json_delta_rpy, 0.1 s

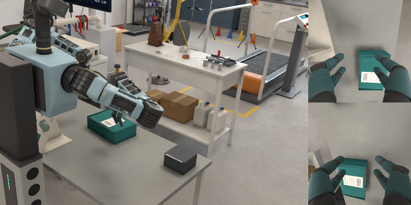R 382 -163 185, 21 -2 -98, -97 8 -21, 69, tips 18 -43 131, 19 43 131, -19 43 131, -19 -42 131. L 409 179 200, 0 0 -100, 100 -9 0, 69, tips 18 43 131, 19 -43 131, -19 -42 131, -19 43 131. Base. Camera -728 -1196 968, 72 56 -41, 64 -77 7

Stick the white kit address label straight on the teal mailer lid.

{"done": true}
